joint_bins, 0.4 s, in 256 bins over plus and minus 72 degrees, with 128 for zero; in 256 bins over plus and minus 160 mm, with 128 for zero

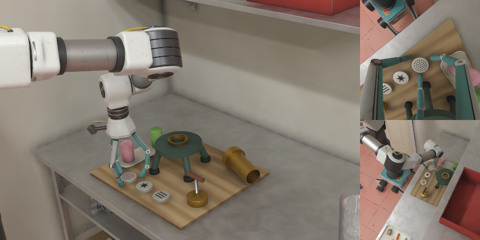R joints 81 15 -117 83 -97 60 -135, 459 25 24, 1 0 -100, 89 45 0, 66, tips 0 -40 199, 34 20 199, -34 20 199. Torso joints 481. Camera -252 -1180 873, 55 71 -44, 77 -64 -8

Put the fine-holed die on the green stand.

129 128 128 129 128 128 128 98 128 128 128 128 128 128 129 128 128 128
